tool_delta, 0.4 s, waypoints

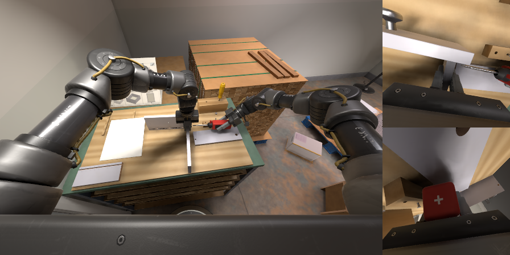R 156 577 459, -76 62 -20, 6 -24 -97, 42. L -20 560 430, 0 100 1, 100 0 6, 15. Base. Head 0 52. Camera 1514, 0 79 61, 100 0 0

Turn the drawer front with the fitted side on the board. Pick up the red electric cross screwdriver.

R496501503500500500490 L499500500500500500485 B500500500
